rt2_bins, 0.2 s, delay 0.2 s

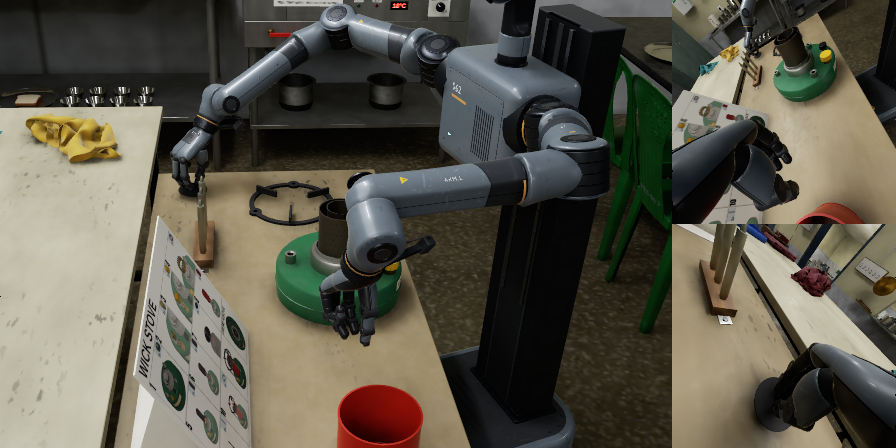R 631 -454 28, -1 1 -100, 94 34 -1, 7, tips 17 33 123, 24 57 125, 6 56 124, -13 40 60. L 577 428 190, -4 24 -97, -18 95 25, 24, tips 17 -26 124, 25 -67 125, 6 -67 124, -13 -40 67. Camera 1021 1336 976, -35 -79 -51, -92 38 4

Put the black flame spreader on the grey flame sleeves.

0 128 128 128 128 128 128 255 128 128 128 128 128 128 128 128 128 128 128 128 132 140 119 130 128 128 190 128 128 128 128 128 128 128 128 128 128 128 128
